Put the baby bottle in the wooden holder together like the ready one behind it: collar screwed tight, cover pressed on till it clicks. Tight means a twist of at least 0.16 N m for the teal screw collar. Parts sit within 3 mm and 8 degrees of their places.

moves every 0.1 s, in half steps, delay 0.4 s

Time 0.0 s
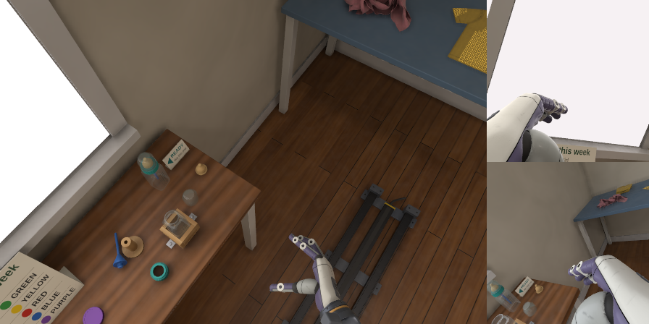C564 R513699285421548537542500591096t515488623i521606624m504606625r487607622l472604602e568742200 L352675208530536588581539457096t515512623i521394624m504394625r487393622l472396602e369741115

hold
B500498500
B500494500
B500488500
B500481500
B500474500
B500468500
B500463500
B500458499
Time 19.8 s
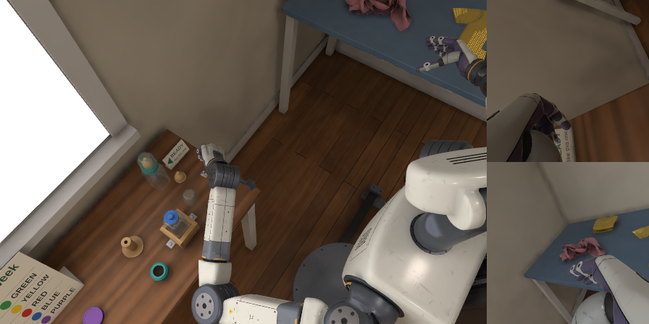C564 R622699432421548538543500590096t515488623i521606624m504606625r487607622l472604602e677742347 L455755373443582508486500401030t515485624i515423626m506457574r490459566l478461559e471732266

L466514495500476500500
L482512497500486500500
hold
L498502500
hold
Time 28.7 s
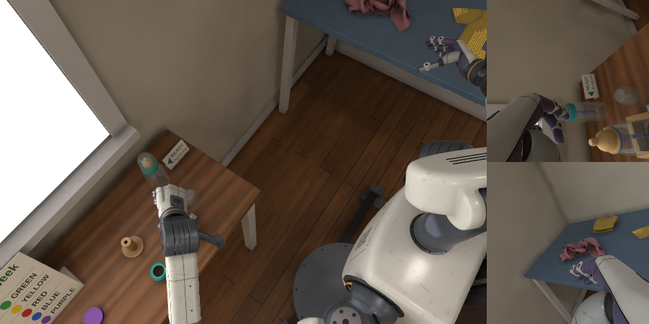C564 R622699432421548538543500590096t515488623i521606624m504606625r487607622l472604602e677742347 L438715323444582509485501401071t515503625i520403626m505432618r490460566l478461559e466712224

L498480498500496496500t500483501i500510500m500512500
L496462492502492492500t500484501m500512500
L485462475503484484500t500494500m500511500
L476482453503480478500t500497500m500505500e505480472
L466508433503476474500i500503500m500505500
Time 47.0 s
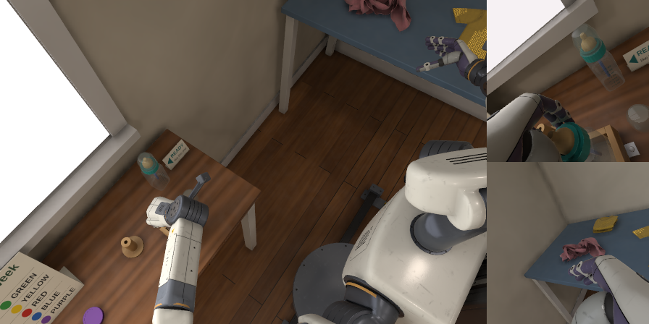C564 R622698432421548538543499590096t515488623i521606624m504606625r487607622l472604602e677742347 L437734323500600498587500450046t515485624i524424625m506424625r490458556l478459551e464665231

L498500500500580498500e488560502
L500500498500582498500
L500500498500590498500
L500500500500598500500
L500502502500606500500
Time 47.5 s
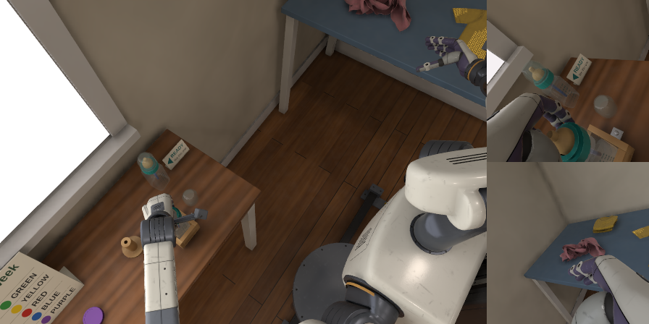C564 R622699432421548538543500590096t515488623i521606624m504606625r487607622l472604602e677742347 L437734323499600499530499405046t515485624i524424625m506424625r490458556l478458551e464673222

L502502500498610500500
L502500500498614500500e484508609
L500500500498616500500
L500500500498616500500
L500500500496616500500e506492624
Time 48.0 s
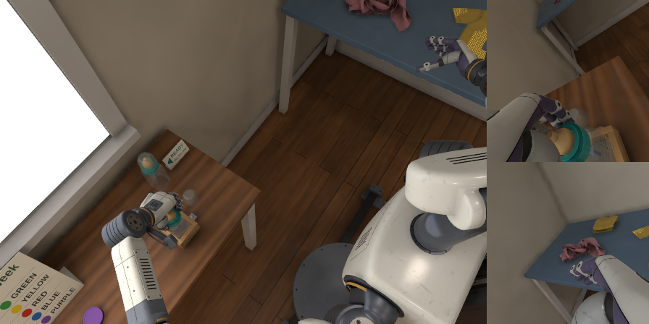C564 R622699432421548538543499590096t515488623i521606624m504606625r487607622l472604602e677742347 L437735323499600499454499411046t515485624i524424625m506424625r490458556l478458551e460684232

L500500500496610502500
L500500500496602502500e517470589
L500500498496590502500e519452571
L498500498496558502500
L498500498496526502500
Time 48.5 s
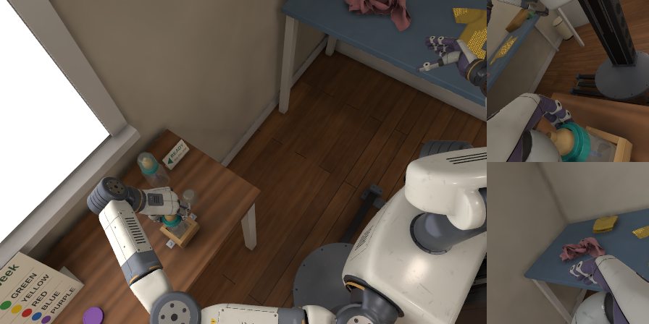C564 R622699432421548538543499590096t515488623i521606624m504606625r487607622l472604602e677742347 L437735323500600501401500489046t515485624i524424625m506424625r490458556l478458551e458686259

hold
hold
hold
hold
Lt500490499i500505499m500505499
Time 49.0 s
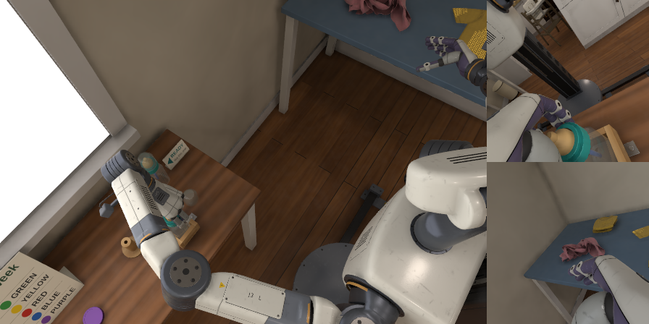C564 R623699432421548538543500590096t515488623i521606624m504606625r487607622l472604602e677742347 L438735323500600499412500548046t515485624i524424625m506424625r490458556l478458551e462679273

Lt499500500i500501500m500501500
Lt500502500i500498500m500498500
Lt500504500i500496500m500496500
Lt500505500i500493500m500493500r500501502l500501501
Lr500503503l501503503
Lt500501500i500497500r500502506l500501504
